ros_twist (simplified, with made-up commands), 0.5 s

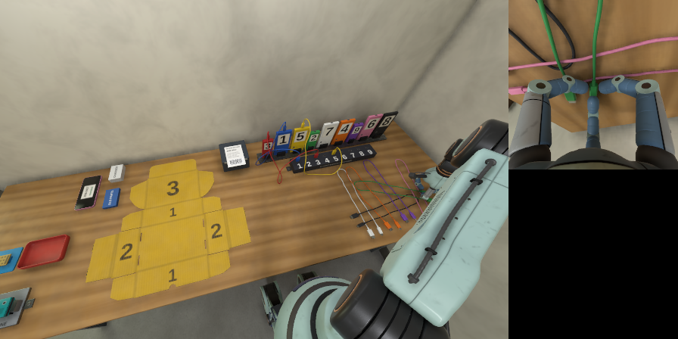R 255 -602 784, -7 -16 -99, 59 -80 9, 18, tips 0 -17 132, 15 9 133, -14 8 131. Base. Camera 43 193 1509, 56 -14 -81, -24 -97 0

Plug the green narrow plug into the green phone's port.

twist: {linear: {x: -0.002, y: -0.007, z: -0.001}, angular: {x: 0.00, y: 0.00, z: 0.00}}
gripper: {position: 0.000}
thumb: {thumb_x: 0.000, thumb_y: 0.004, thumb_z: -0.003}
index: {index_x: -0.007, index_y: -0.005, index_z: -0.006}
middle: {middle_x: 0.005, middle_y: -0.002, middle_z: -0.005}
cmd_vel: {linear: {x: 0.000, y: 0.000}, angular: {z: 0.000}}
